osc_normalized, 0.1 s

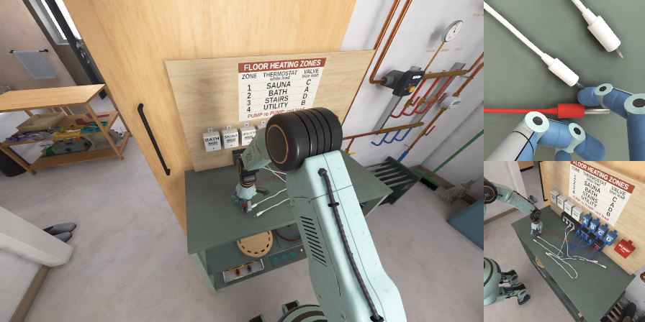R 477 42 8, -3 3 -100, -47 88 4, 37, tips 0 28 102, 23 12 141, -23 11 141. Base. Camera 52 186 685, 72 -21 -66, -28 -96 0

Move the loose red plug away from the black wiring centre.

[-0.001, 0.001, 0.063, 0.000, 0.000, 0.000, 0.39, 0.000, 0.000, 0.000, 0.000, 0.000, 0.000, 0.000, 0.000, 0.000, 0.000, 0.000, 0.000]
